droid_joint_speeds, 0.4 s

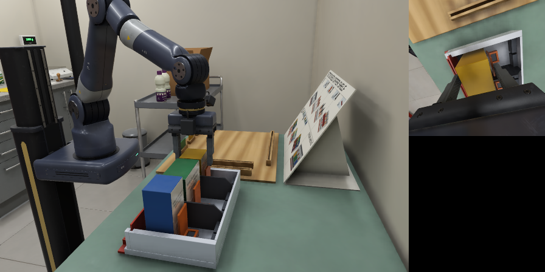R joints 29 37 76 -1 66 -115, 494 -242 961, 0 -2 -100, 100 -5 0, 72. Torso joints 479. Base. Camera 668 -911 1254, -20 93 -32, 98 20 -3

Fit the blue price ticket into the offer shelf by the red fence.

[-0.11, -0.24, 0.04, 0.04, 0.21, 0.36, 0.35, 0.000, 0.000, 0.000, 0.000]
